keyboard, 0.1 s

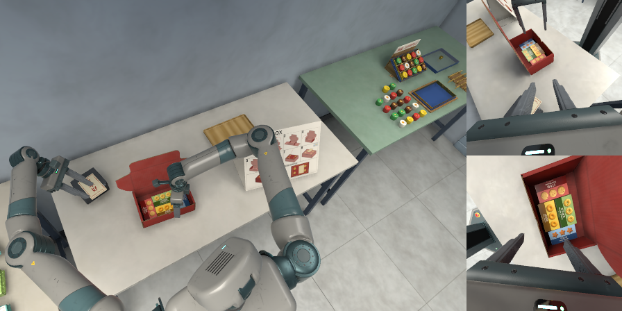R -78 1318 614, 0 100 0, 2 0 100, 106. L -440 1215 604, 62 79 -2, -3 0 -100, 46. Base. Camera 1438, 10 83 56, 99 -12 0

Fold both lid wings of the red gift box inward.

B 0 4 -0.4
